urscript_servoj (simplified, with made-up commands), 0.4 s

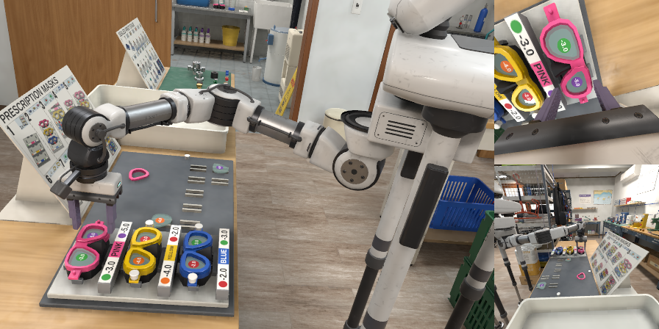R joints 6 100 -88 79 -81 93 -33, 732 330 79, 0 0 -100, 96 28 0, 62. Torso joints 593. Base. Camera 252 901 619, 25 -85 -46, -94 -33 11
servoj([0.1120, 1.7415, -1.5437, 1.3874, -1.4078, 1.6285, -0.5730])
rq_move(112)
set_torso([0.593])
set_base([0.000, 0.000, 0.0000])

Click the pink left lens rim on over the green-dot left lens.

servoj([0.2935, 1.7704, -1.5145, 1.4603, -1.3800, 1.6491, -0.5300])
set_base([0.000, 0.000, -0.0001])
